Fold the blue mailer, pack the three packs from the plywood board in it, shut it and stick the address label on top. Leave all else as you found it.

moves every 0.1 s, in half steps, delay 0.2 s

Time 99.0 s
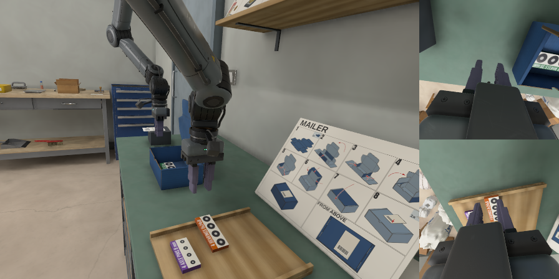C517 R498573382500600500590500543030e468462321 L447573503500600500540500408028e390465547

R527520457
R527520457
R524518458
R520516463
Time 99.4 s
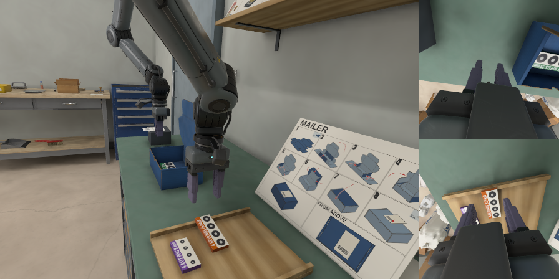C517 R502576375500600500590500543063e470461320 L447573503500600499540499408028e390465547

R511510479
hold
hold
hold
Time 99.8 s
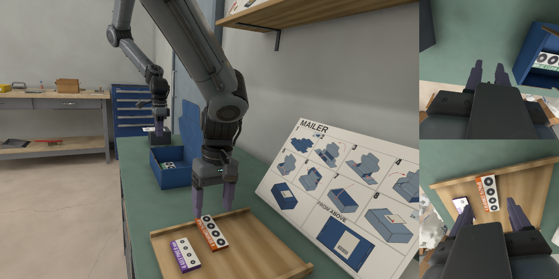C517 R506579367500600500590500543068e472460319 L447573503500600499540499408028e390465547

hold
hold
R499500502
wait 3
R501516498507498503497
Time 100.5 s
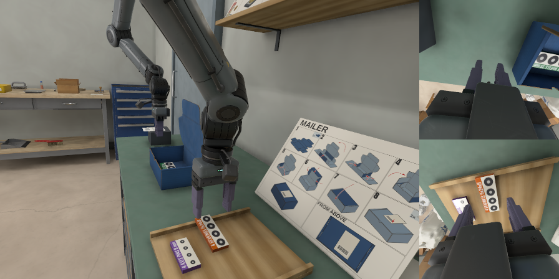C517 R506579368500600500590500543068e472460319 L447573503500600500540500408028e390465547

R502532496517498507500
R502538494518498510500
R502536494516498509500
R501534498511500505500
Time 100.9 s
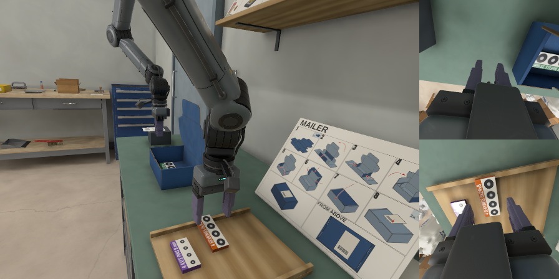C517 R506584367496600508590500544066e472461320 L447573503500600500540500408028e390465547

R497528501504500502500
R497526503
R500524504
R499514502
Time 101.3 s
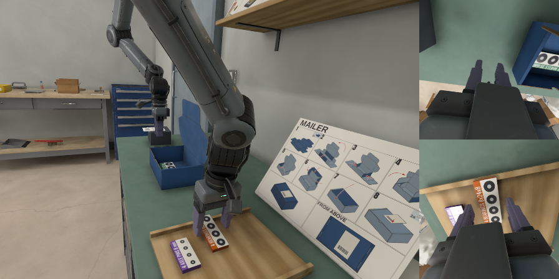C517 R506591367493599514590500544065e474464324 L447573503500600500539500408028e390465547

hold
hold
R500500500500500500465
hold
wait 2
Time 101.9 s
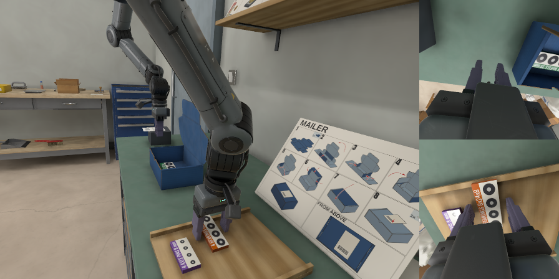C517 R506594367493599514590500544065e474467326 L447573503500600500540500408028e390465547

hold
hold
hold
hold
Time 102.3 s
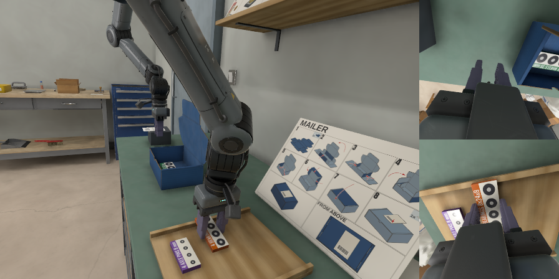C517 R506594367493599514590500544041e474467326 L447573503500600500540500408028e390465547

hold
hold
R503500499
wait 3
R497448503488500493500
R493400512477500488500
R474404541480500492500
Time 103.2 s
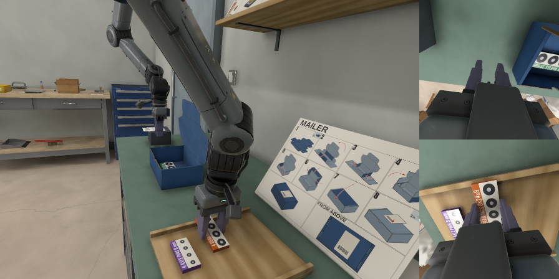C517 R506592367494599512590500544041e474467327 L447573503500600500540500408028e390465547

R456434579489502495500
R442458604
R438474608498502499500
R443484611500502500500
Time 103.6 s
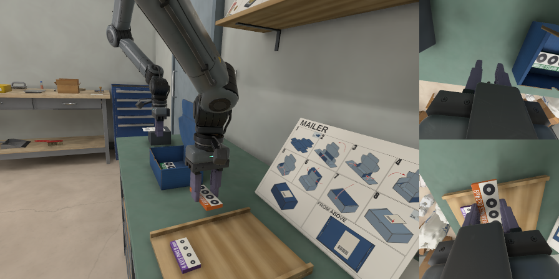C517 R502575376500600500590500544041e470460320 L447573503500600499540499408028e390465547

R444490613
R446494614500502500500
R447496617
R449500617500502500500
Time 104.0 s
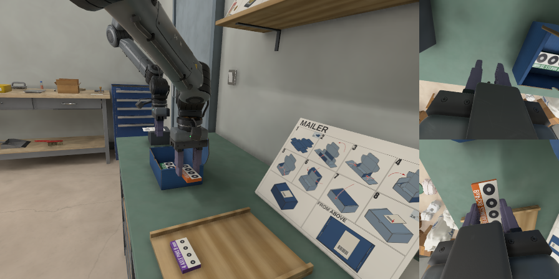C517 R487571404500600500590500543041e465469329 L447573503500600500540500408028e390465547

R452502616
R455502618502502501500
R457504619
R461506620500502500500
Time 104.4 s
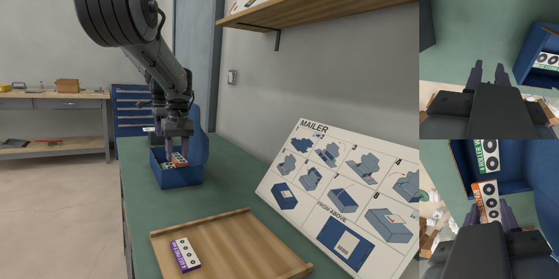C517 R476571430500600500591500541041e465480345 L447573503500600500540500408028e390465547

R467506612500502500500
R481502568
R493500521
hold
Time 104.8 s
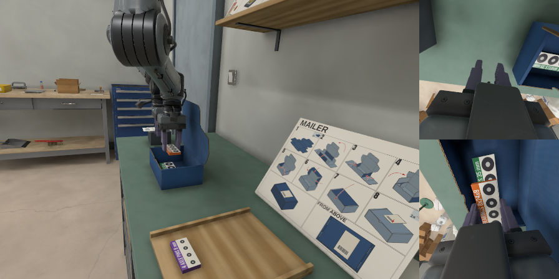C517 R469572452500600500592500540041e467487367 L447573503500600500540500408028e390465547

R501500498
R500506500
R501534498
R503564499
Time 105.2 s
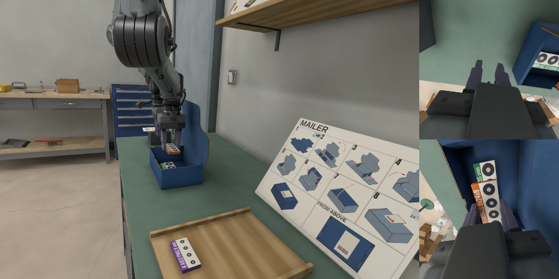C517 R468572455500600500592500540041e467487370 L447573503500600500540500408028e390465547

R502576501
R500574500
R500552500
R500528500
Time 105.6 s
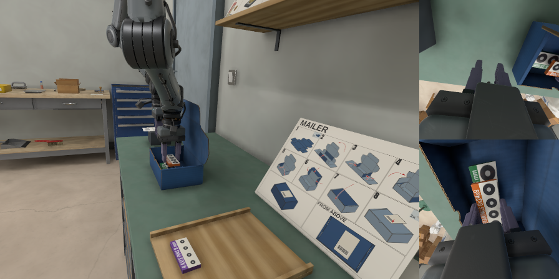C517 R468586455500600500592501540041e469488374 L447573503500600500540500408028e390465547

R500514500
R500510500500500500512
hold
hold
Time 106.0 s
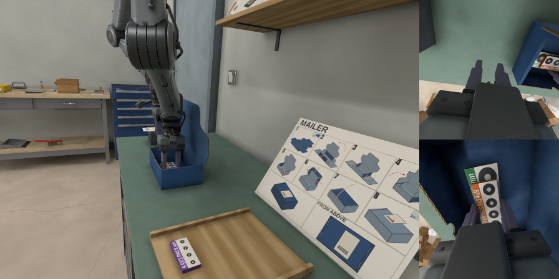C517 R468592455500600500592500540041e469488379 L447573503500600500539500408028e390465547

hold
hold
hold
hold
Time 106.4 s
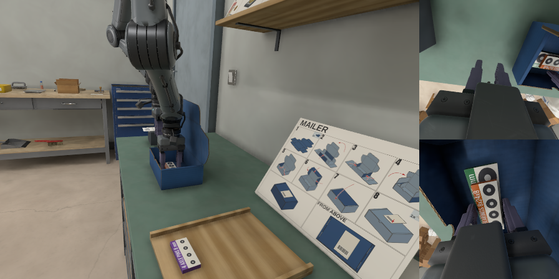C517 R468593455499600500592500540053e469488379 L447573503500600500540500408028e390465547

hold
R500470500
R500440500
R499430497
R502430490500500500514
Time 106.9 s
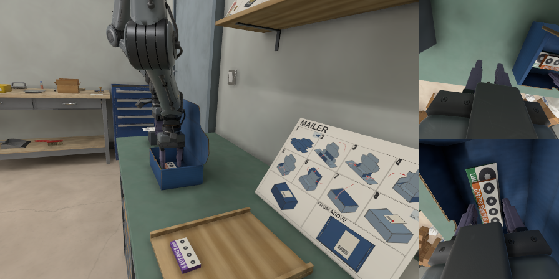C517 R468590455500600500592500540053e469488378 L447573503500600500540500408028e390465547

R516440446
R531454394498498499500
R538468362
R536476361500498500500
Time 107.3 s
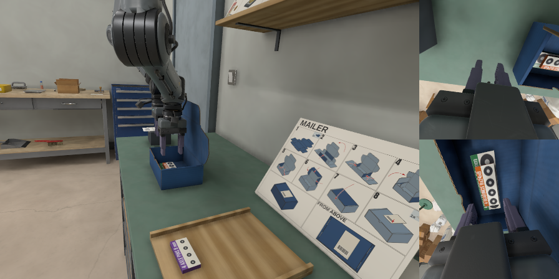C517 R470574447500600500591500540063e468487366 L447573503500600500540500408028e390465547

R531486361
R530496359500498500500e486440397
R531502357
R530508359500498500500
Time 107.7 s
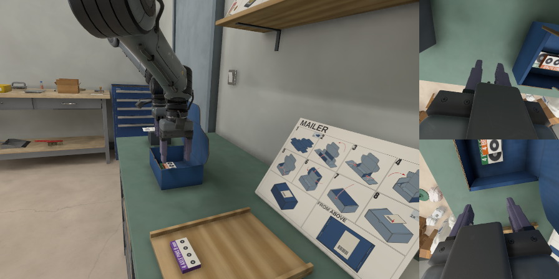C517 R478570417500600500591500542067e465477340 L447573503500600499540499408028e390465547

R530514361
R526522364
R526528364500498500500
R526532364
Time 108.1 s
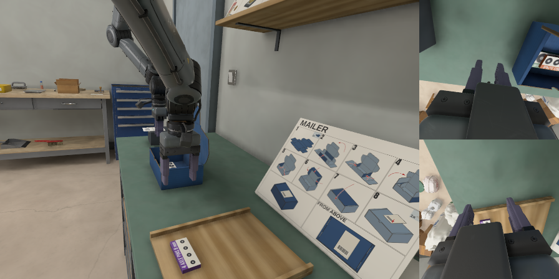C517 R485572386500600500590500543067e467462321 L447573503500600499540499408028e390465547

R525534366498498499500
R524532376
R515518422
R504506474
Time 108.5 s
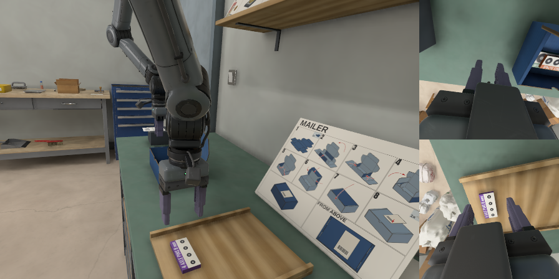C517 R490579356500600500590500544067e472450312 L447573503500600499540499408028e390465547

hold
hold
hold
R500500500
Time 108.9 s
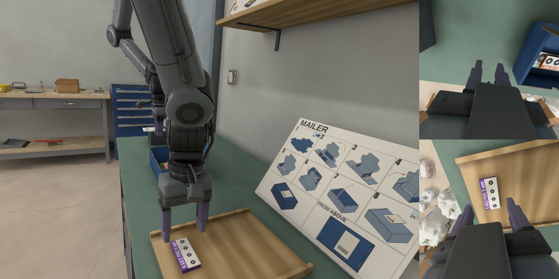C517 R491581350500600500590500544067e473447310 L447573503500600500540500408028e390465547

R502518501500500500497
R503548503
R502558505
R502544505
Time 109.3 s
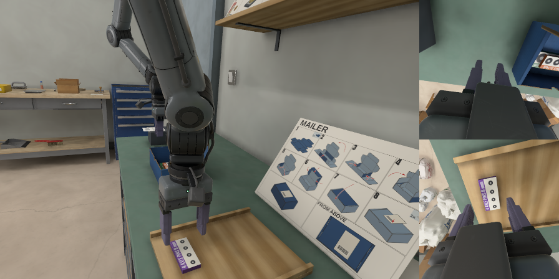C517 R492584350500600500590500544067e472449311 L447573503500600499540499408028e390465547

R503528499
R501524498
R498518499
R499508502
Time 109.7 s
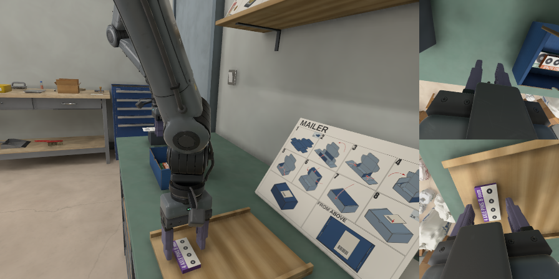C517 R492593350500600500590500544064e471457317 L447573503500600500540500408028e390465547

hold
hold
R500500500500500500465
hold
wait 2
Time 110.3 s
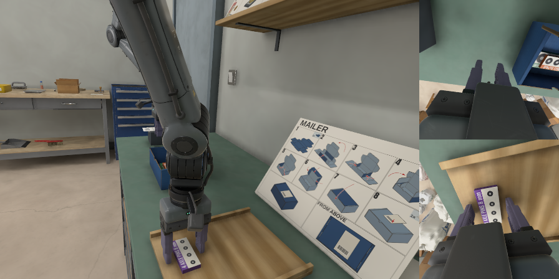C517 R492595350500600500590500544064e470459318 L447573503500600500540500408028e390465547

hold
hold
hold
hold
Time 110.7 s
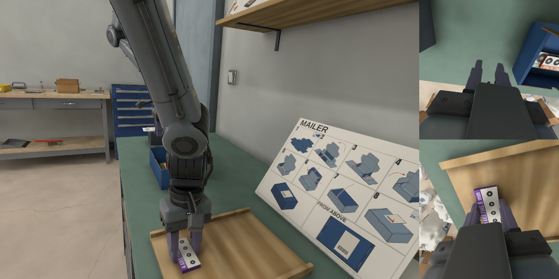C517 R492595351500600500590500544039e470459318 L447573503500600500540500408028e390465547

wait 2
R500450504
R498404516
R491406548
R482436590
R476460616
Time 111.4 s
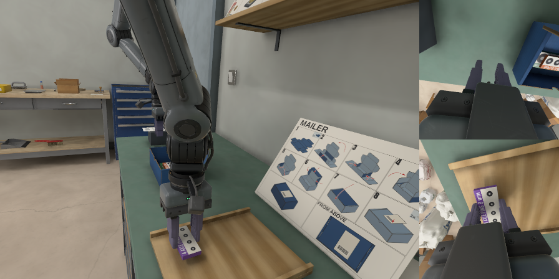C517 R492584352500600499590500544039e472451313 L447573503500600499540499408028e390465547

R476474620502502501500
R479480619
R476482620500502500500
R476486620
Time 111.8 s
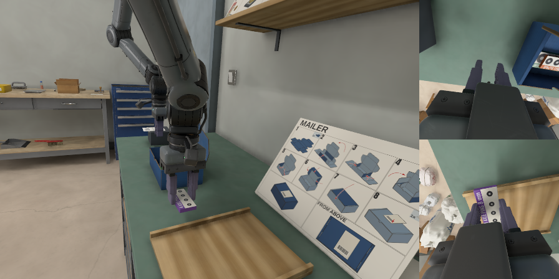C517 R487574374500600500590500544039e470454315 L447573503500600500540500408028e390465547

R474490619
R476494620500502500500
R474498619
R472500619
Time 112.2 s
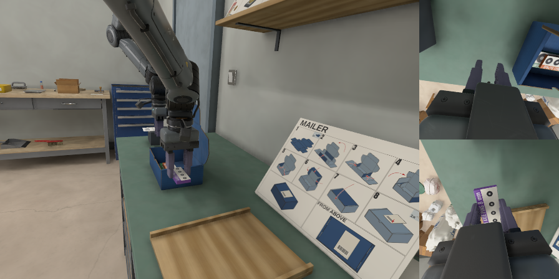C517 R483571397500600500590500543039e466468327 L447573503500600500539500408028e390465547

R472500619500502500500
R471502618
R469504617
R467506616500502500500
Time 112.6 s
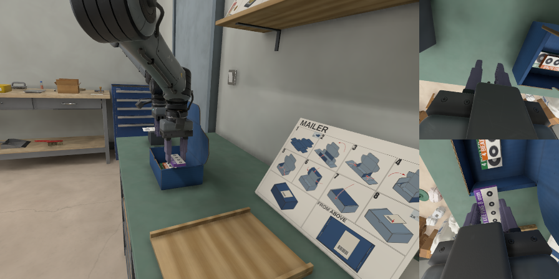C517 R476571427500600500591500541039e465480345 L447573503500600500540500408028e390465547

R467508610
R481504568
R493500521
hold
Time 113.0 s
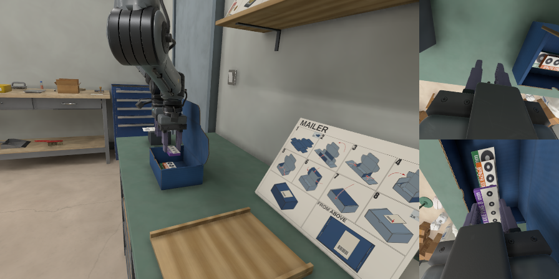C517 R470572449500600499591500540039e467487367 L447573503500600500540500408028e390465547

hold
R502528501
R502558501
R502568501
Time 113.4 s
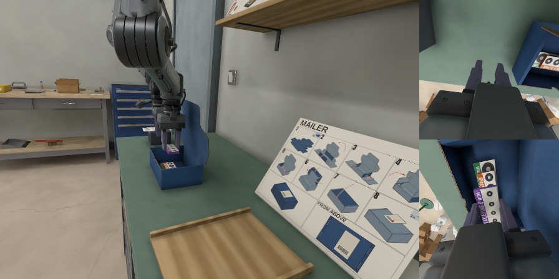C517 R468572455500600499591500540039e467487370 L447573503500600499539499408028e390465547

R500562500502502501500
R501548498
R500532500500500500513
R500516500
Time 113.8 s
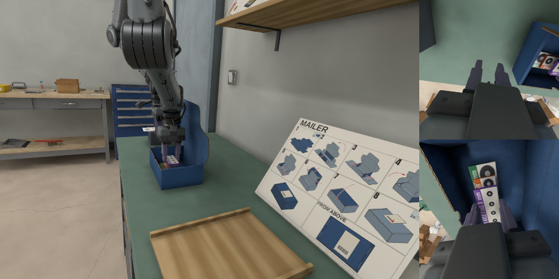C517 R468584455500600499592500540039e469488375 L447573503500600500540500408028e390465547

hold
R498504499
hold
hold
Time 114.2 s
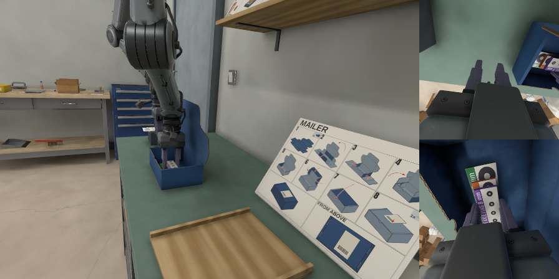C517 R468590455500600500592500540039e469488378 L447573503500600500539500408028e390465547

hold
hold
R500468500
R500436500
R501426498
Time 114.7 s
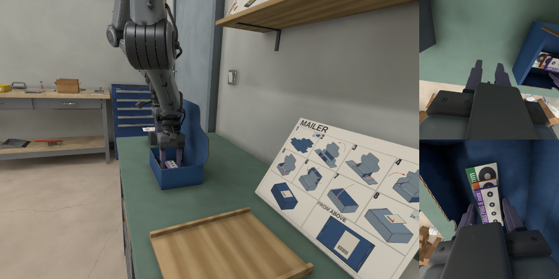C517 R468590455500600499592500540052e469488378 L447573503500600500540500408028e390465547

R501432498
R500458500
R500486500
hold
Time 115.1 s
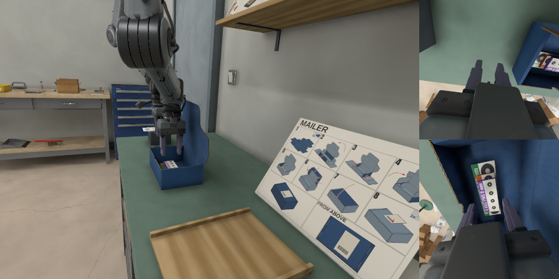C517 R468576455500600500592500540052e468488371 L447573503500600499539499408028e390465547

hold
B499500501
B493500505
B482500513
R494500498 B468500522
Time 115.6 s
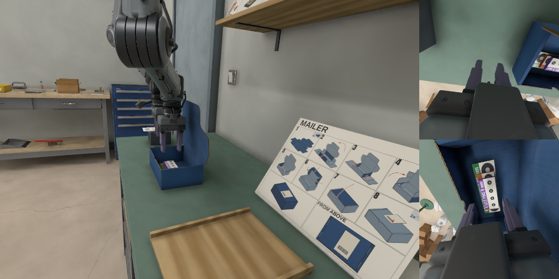C517 R468574455500600500592500540052e467488370 L447573503500600500540500408028e390465547

B456500531
B447499537
B441498541
B438498543
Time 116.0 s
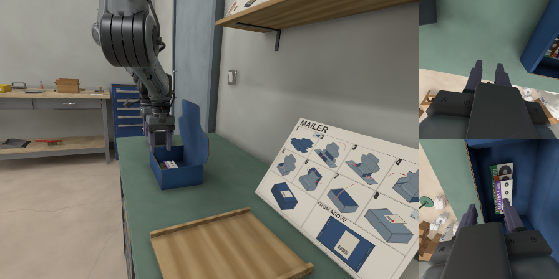C517 R455574453500600499589501546052e459488368 L431573499500600500545500411028e371465540

B439499543
B443499541
B449499537
B457499531
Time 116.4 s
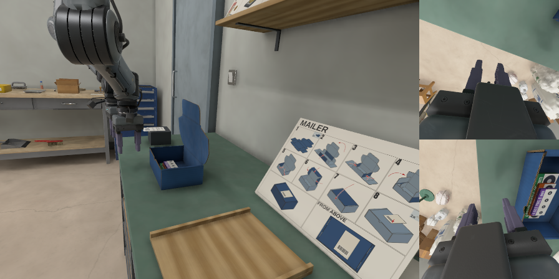C517 R428574445500600499582501557052e443488362 L398573488500600499556499417028e334465521

B468499522
B482500513
hold
hold
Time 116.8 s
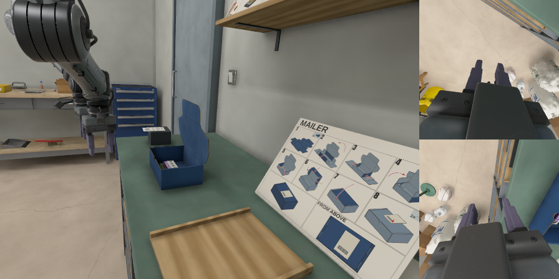C517 R409574437500600499576501564052e432488357 L374573477500600499564500423028e308465504

hold
hold
hold
hold
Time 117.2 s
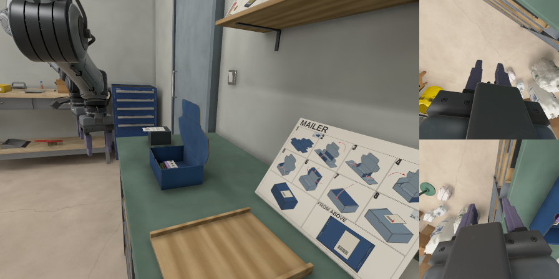C517 R408574438500600500576500565052e432488356 L374573477500600500565499424028e307465503

hold
R503500500
R511502499502504501500
R528504497505508504500
R545504496506514505500e511496478
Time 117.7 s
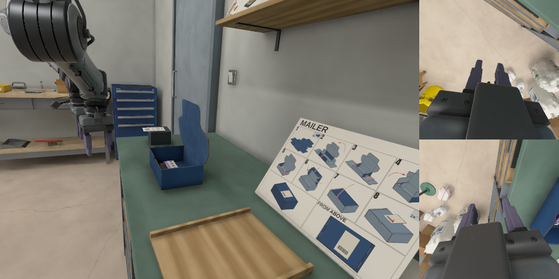C517 R409574437500600500576500565052e432488356 L373573477500600500565500424028e306465503

R560504490508518506500e517494473
R578504487511520509500e518490463
R590500476512524510500e516488456
R602494468514526509500e518486450
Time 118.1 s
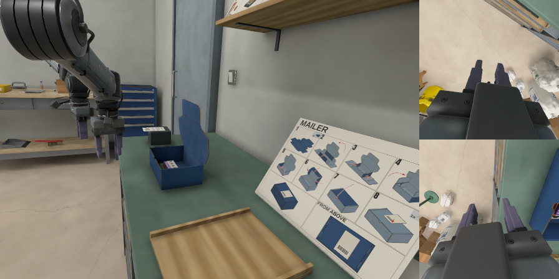C517 R420575436496600505583501556052e434487352 L374573477500600500565500424028e306465503

R610488458514526509500e518482447
R612478450511526509500e519480448
R611472441511526509500e521478450
R605466439511522509500e520476451
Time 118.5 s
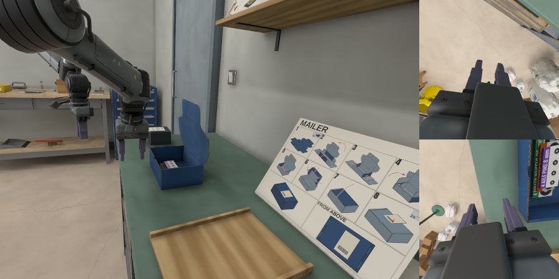C517 R442573428491598516592502538052e437484341 L373573477500600500565499424028e306465503

R593462437509520508500e519476456
R580460441506516505500e516478462
R563464446503512505500e513480469
R548468457503510505500e509484476
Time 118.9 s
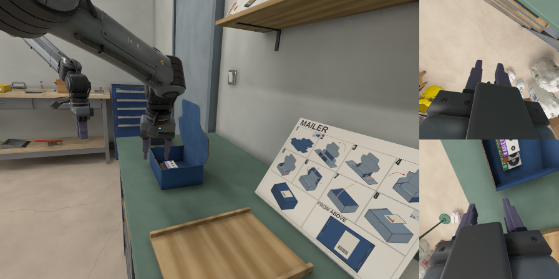C517 R464565414489596525597505523052e442478330 L374573477500600500565499424028e306465503

R533478470502508504500
R518488484
hold
hold
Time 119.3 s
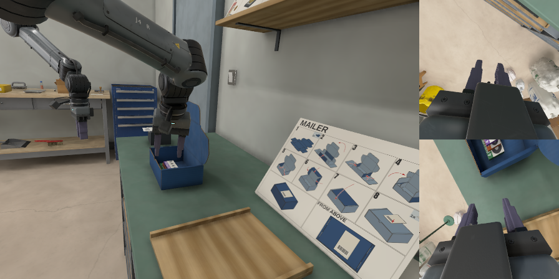C517 R474559406487595528598508516052e444475325 L374573477500600500565499424028e306465503

hold
hold
R528472516512502489478 L538492511498526496503
R559446533524502481500 L574482520496552489503
R581438541526496478500 L592480524496562486503
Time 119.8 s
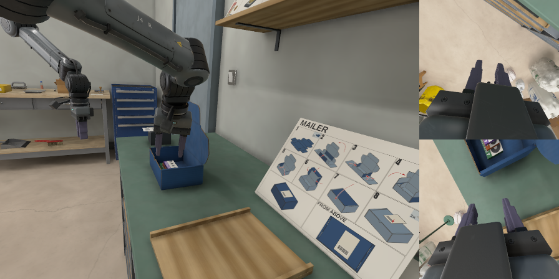C517 R474558406487595528598508516052e444474324 L373573477500600500565500424028e306465503

R584444546525490479500 L586480524495564488500
R584464552516476487500 L585480523495562488500
R578486554507462495500 L587478523495562488500
R549494535501472498500 L587480523495562488500
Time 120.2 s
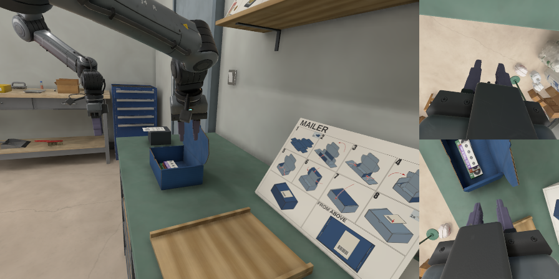C517 R490546414501589545598490519030e447472322 L391569482508600495526493404031e316468509

R515498510 L586480522495562488500
L580480519495562488500
L585478523496562486500
L585478523495562488500
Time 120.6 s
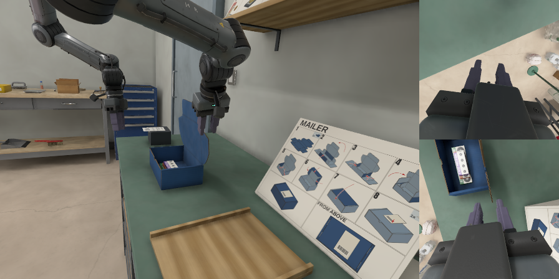C517 R501544422494588547592487536030e460472331 L408565486513598487484489402031e331470514

L584478520495560488500
L586470524497554482500
L591458528499542476500
L598442535500524466500
